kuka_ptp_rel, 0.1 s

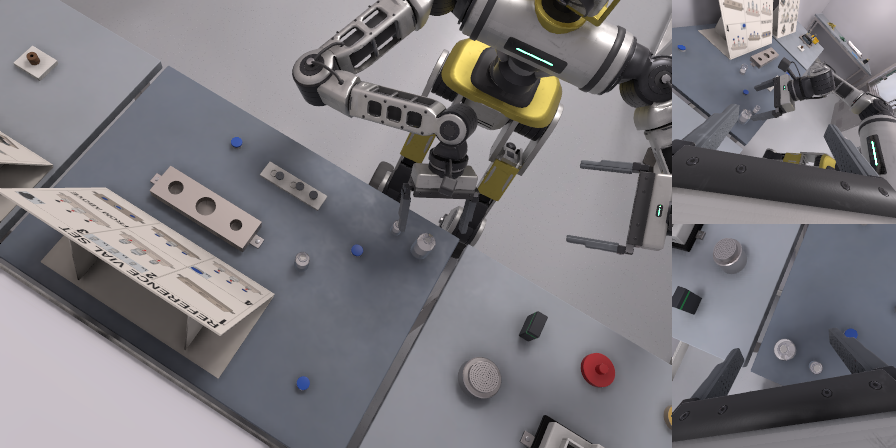R joints 69 29 -67 122 -129 91 55, 441 -27 134, 51 25 -82, 45 -89 0, 110. L joints 58 48 -14 110 -62 88 0, 392 151 340, 8 -89 -45, -89 -26 36, 110. Torso joints 385. Base. Camera 920 -131 1088, -38 -6 -92, -43 89 12

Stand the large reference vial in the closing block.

R: PTP_REL {A1 -1.08, A2 -0.11, A3 -0.99, A4 -0.41, A5 -1.55, A6 -1.05, A7 0.02}
R: GRIP(70.0)
